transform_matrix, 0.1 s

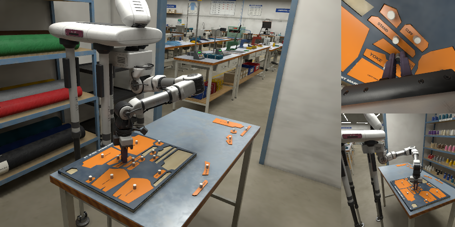R 444 -383 32, -1 0 -100, 81 -58 0, 11. Base. Camera 1100 -1130 622, -47 81 -35, 85 52 6
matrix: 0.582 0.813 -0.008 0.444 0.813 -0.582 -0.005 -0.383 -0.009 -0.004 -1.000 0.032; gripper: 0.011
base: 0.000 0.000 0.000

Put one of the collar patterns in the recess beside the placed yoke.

matrix: 0.582 0.813 -0.009 0.445 0.813 -0.582 -0.005 -0.383 -0.009 -0.005 -1.000 0.031; gripper: 0.034
